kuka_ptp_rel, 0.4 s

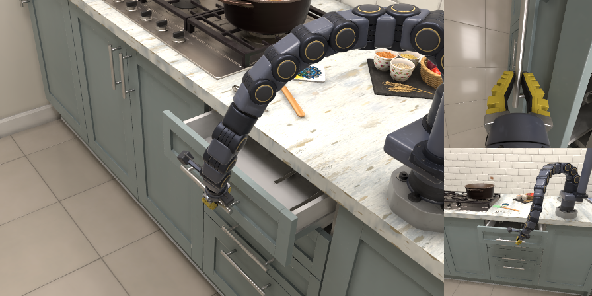R joints -20 32 -24 15 -47 17 101, 350 263 42, 39 -34 -85, 0 -93 37, 7. Camera -383 832 875, 63 -50 -60, -60 -80 3

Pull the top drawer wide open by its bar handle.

PTP_REL {A1 -12.29, A2 1.69, A3 6.60, A4 -4.20, A5 3.61, A6 1.39, A7 -8.02}
GRIP(1.3)
